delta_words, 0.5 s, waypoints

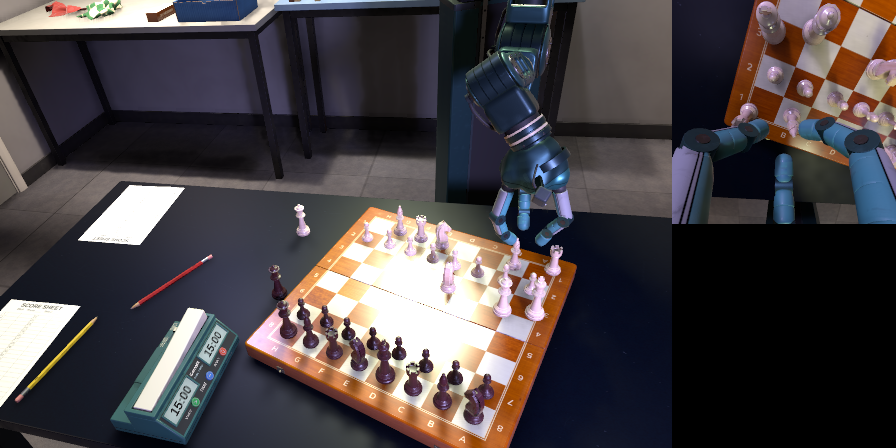R 250 530 640, 0 100 -5, -75 4 66, 34, tips 0 -25 152, 22 12 152, -22 13 152. Camera 631, -6 60 79, 100 10 0

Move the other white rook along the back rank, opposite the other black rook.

R right 44 up 6 near 2 tipnear 18 cw 7 tipleft 2 open 2t500499500i501500500m499501500
